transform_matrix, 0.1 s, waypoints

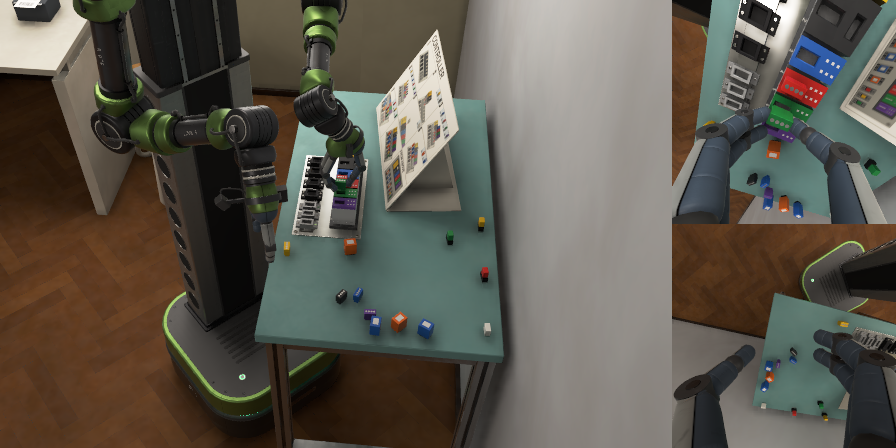R 393 -151 271, 0 0 -100, -91 43 0, 64, tips 0 -41 145, 12 40 146, -12 40 146. L 232 176 116, 4 -6 -100, 41 91 -4, 20, tips 0 13 147, 12 -22 147, -12 -25 147. Base. Camera 1193 -630 1303, -53 43 -73, 63 78 1
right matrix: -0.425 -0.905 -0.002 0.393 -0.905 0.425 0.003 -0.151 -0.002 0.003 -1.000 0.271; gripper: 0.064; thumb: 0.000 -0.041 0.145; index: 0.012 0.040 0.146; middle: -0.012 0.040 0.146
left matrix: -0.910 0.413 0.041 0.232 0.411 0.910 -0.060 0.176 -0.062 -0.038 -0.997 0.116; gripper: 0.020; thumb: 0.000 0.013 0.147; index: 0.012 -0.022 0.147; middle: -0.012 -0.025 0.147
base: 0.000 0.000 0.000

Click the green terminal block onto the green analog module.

right matrix: -0.418 -0.909 -0.002 0.393 -0.909 0.418 -0.003 -0.151 0.003 0.001 -1.000 0.271; thumb: 0.000 -0.041 0.144
left matrix: -0.908 0.418 0.042 0.234 0.415 0.908 -0.061 0.175 -0.063 -0.038 -0.997 0.111; gripper: 0.005; thumb: 0.000 -0.002 0.141; index: 0.012 -0.001 0.139; middle: -0.012 -0.026 0.147
